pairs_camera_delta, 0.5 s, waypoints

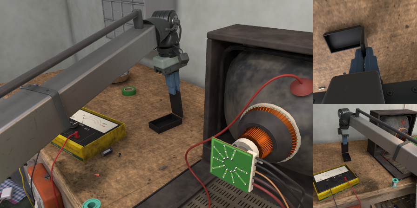R 57 -48 922, 15 85 50, 79 -41 46, 7. Camera 479, -4 -90 -43

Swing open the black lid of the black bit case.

position x=+7 y=-3 z=+4 rotation rx=-2.6 ry=-1.6 rz=+3.5 grip=+15
